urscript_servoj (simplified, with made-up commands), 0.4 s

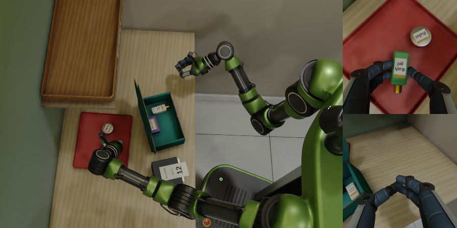R joints 34 3 115 59 -98 58, 561 -358 972, 74 0 -67, 0 -100 0, 0, tips 0 -4 140, 12 1 145, -12 1 145. L joints -3 37 59 46 -98 55, 719 79 888, 34 -23 -91, -57 -82 0, 27, tips 0 22 145, 12 -22 146, -12 -22 146. Torso joints 627. Base. Camera 389 442 2468, 8 -36 -93, -93 -35 6
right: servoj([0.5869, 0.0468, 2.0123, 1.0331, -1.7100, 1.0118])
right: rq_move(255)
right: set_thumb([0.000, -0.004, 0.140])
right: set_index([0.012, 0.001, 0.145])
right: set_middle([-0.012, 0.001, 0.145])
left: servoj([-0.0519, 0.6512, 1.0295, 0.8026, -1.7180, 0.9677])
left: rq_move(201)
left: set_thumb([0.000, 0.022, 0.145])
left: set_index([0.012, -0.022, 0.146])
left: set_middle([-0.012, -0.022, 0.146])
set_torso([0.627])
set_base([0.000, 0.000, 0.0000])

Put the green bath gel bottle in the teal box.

right: set_thumb([0.000, 0.001, 0.137])
right: set_index([0.012, -0.005, 0.141])
right: set_middle([-0.012, -0.005, 0.141])
left: servoj([-0.0499, 0.6464, 1.0829, 0.8086, -1.7538, 1.0024])
left: rq_move(230)
left: set_thumb([0.000, 0.010, 0.141])
left: set_index([0.012, -0.013, 0.143])
left: set_middle([-0.012, -0.013, 0.144])
set_base([0.000, 0.000, 0.0001])
